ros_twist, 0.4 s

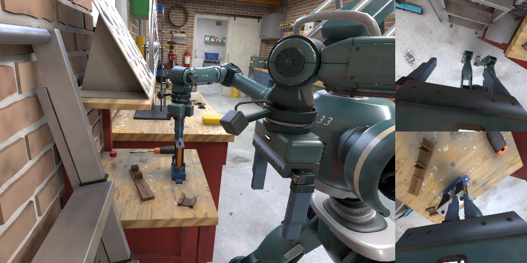R 426 -271 143, 0 0 -100, -45 -89 0, 13. L 320 266 227, 0 0 -100, 0 -100 0, 110. Base. Camera 491 575 444, -15 -94 -32, -99 13 6

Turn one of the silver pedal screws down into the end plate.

right_twist: {linear: {x: -0.002, y: 0.000, z: -0.001}, angular: {x: 0.00, y: 0.00, z: 1.58}}
right_gripper: {position: 0.000}
left_twist: {linear: {x: 0.000, y: 0.000, z: 0.000}, angular: {x: 0.00, y: 0.00, z: 0.00}}
left_gripper: {position: 0.110}
cmd_vel: {linear: {x: 0.000, y: 0.000}, angular: {z: 0.000}}
